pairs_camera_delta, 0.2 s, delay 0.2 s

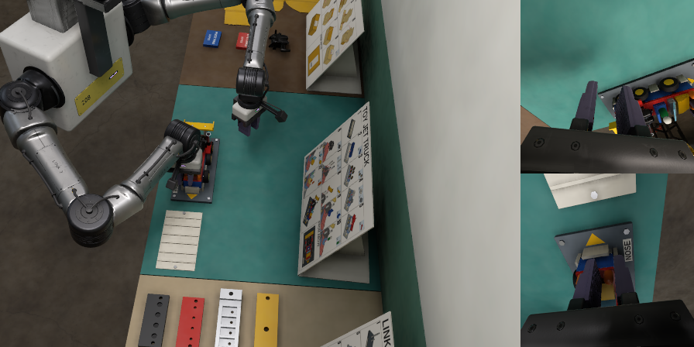R -212 12 1676, -5 62 78, -100 -7 -1, 19. L -34 -136 1714, -5 63 78, -62 59 -52, 27. Base. Camera 2194, 5 -63 -78

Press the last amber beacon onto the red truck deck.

R: position x=-1 y=-26 z=-28 rotation rx=-0.2 ry=+0.0 rz=+0.0 grip=+38 | L: position x=+0 y=+0 z=+0 | base forward=+0 left=+0 turn_left=+0.0
